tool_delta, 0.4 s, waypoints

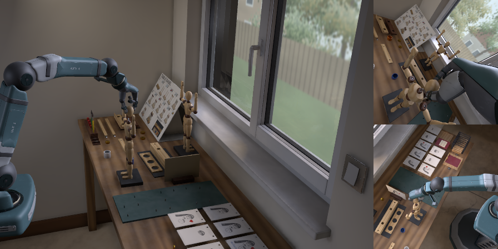R -218 657 1714, 1 100 1, 68 -2 73, 15, tips 15 27 124, 16 69 125, 7 44 63. Base. Camera 1004, 1 39 92, 100 -4 0

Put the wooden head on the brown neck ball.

R507499500500500499485t501514497i502486496m500500500 B500500500
